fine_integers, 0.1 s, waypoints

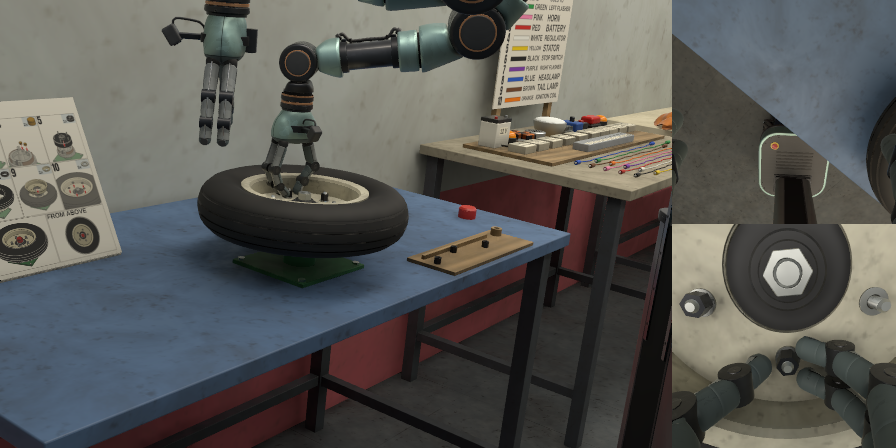R 547 -323 135, 0 0 -100, 82 57 0, 16, tips 0 -17 145, 12 16 146, -12 16 146. L 638 90 314, 0 0 -100, 0 -100 0, 126, tips 0 75 145, 12 -74 147, -12 -74 147. Base. Camera 506 1303 528, -3 -96 -27, -100 1 9
54670,-32340,13472,14529,27819,22,1595,0,-1697,14502,1152,1602,14647,-1151,1614,14625,63753,9014,31434,-31403,-15,42,12610,0,7513,14545,1151,-7407,14654,-1152,-7407,14654,0,0,0

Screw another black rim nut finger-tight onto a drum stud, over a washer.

54803,-32404,14125,9219,30014,37,931,0,-1097,14402,1152,1103,14547,-1152,1215,14526,63804,9014,31409,-31409,-15,22,12610,0,7516,14543,1152,-7410,14652,-1152,-7410,14652,55,68,5
